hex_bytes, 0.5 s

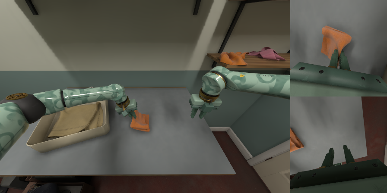R 261 388 312, 0 100 0, 100 0 -8, 31. L -71 478 376, 32 95 3, -94 32 -5, 8. Base. Head 0 40. Camera 556, 0 64 77, 100 0 0

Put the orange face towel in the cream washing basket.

800800800800800800B9065F970435A1B6F16E9F62800800800800800
